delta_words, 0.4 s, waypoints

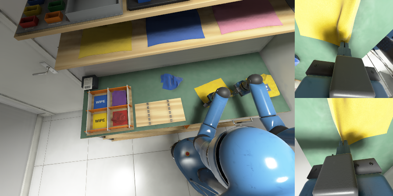R 548 987 416, -3 100 7, -35 -7 93, 2. L 354 987 342, -3 100 7, 36 7 -93, 2. Base. Camera 1044, -10 92 38, 99 11 0

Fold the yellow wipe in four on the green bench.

R right 10 down 10 near 24 tipnear 4 tipright 1 close 1 L right 10 down 10 near 24 tipnear 4 tipright 1 close 2 B500499500
